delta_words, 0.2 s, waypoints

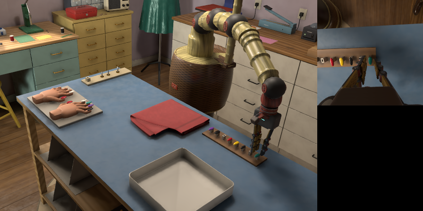R 438 799 1083, -1 100 -1, 66 0 -75, 24. Camera 1661, 2 49 87, 100 -3 0

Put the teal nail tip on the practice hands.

R down 10 tipaway 0
